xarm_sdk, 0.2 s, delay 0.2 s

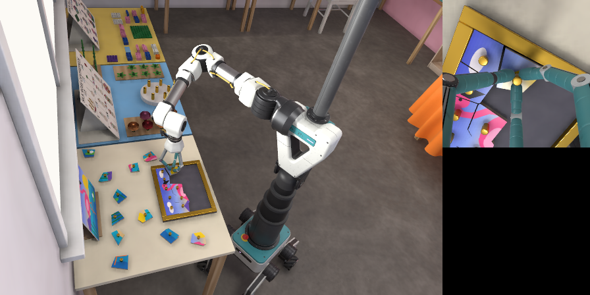R 305 -434 39, 0 0 -100, -86 51 0, 8, tips 0 -9 199, 9 5 199, -10 6 199. Base. Camera 1061 311 1328, -58 -39 -72, -67 72 16
arm.set_servo_cartesian([305.3, -433.7, 39.3, 179.8, 0.0, -120.9])
arm.set_gripper_position(37)
arm.move_thumb(0.0, -8.6, 198.8)
arm.move_index(8.9, 5.3, 199.1)
arm.move_middle(-9.8, 6.0, 198.8)
base.move(0.0, 0.0, 0.0)

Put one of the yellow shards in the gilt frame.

arm.set_servo_cartesian([307.1, -436.4, 30.5, 180.2, 0.0, -121.4])
arm.set_gripper_position(0)
arm.move_thumb(0.0, -2.5, 196.7)
arm.move_index(-1.2, -0.1, 194.9)
arm.move_middle(0.2, 0.3, 194.6)
base.move(0.0, 0.1, 0.0)
